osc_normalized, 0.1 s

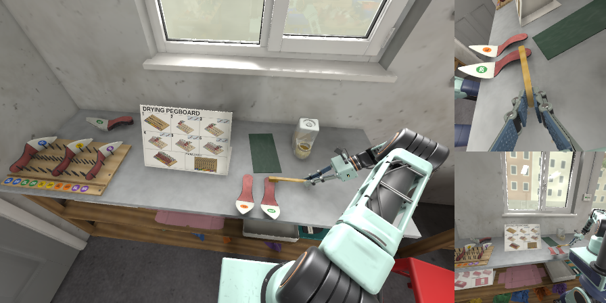R 485 -175 37, -12 77 -62, 98 -2 -21, 13. Base. Head 6 49. Camera -2 143 756, 66 7 -75, 10 -99 0

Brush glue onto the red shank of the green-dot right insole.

[-0.001, -0.002, 0.000, 0.000, 0.000, 0.000, 0.87, 0.000, 0.000, 0.000, 0.000, 0.000]
